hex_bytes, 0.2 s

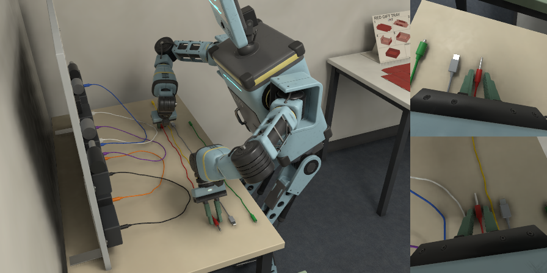R -236 991 1696, -21 82 53, 94 2 35, 22. L 8 991 1039, 20 82 -53, -94 0 -35, 22. Base. Camera 1007, -1 53 85, 100 3 0

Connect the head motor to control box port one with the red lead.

800800800800800800CC07F6803807800800800CC0800800800
